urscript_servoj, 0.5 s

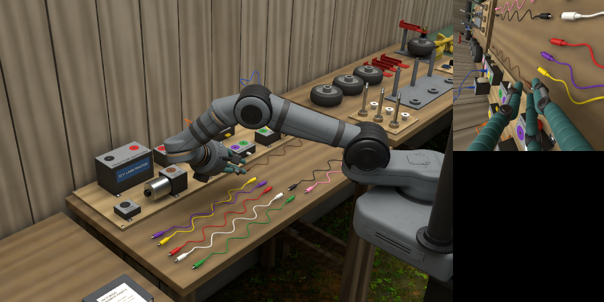R joints -40 6 66 69 -77 102 -39, 583 122 58, 6 -82 -56, -88 23 -42, 21. Torso joints 722. Base. Camera -401 1159 937, 61 -61 -50, -70 -71 1
servoj([-0.7047, 0.1051, 1.1533, 1.1975, -1.3471, 1.7718, -0.6747])
rq_move(213)
set_torso([0.722])
set_base([0.000, 0.000, 0.0000])

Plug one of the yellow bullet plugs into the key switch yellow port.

servoj([-0.7011, 0.1077, 1.1655, 1.2139, -1.3415, 1.7505, -0.6582])
set_base([0.000, 0.000, 0.0002])
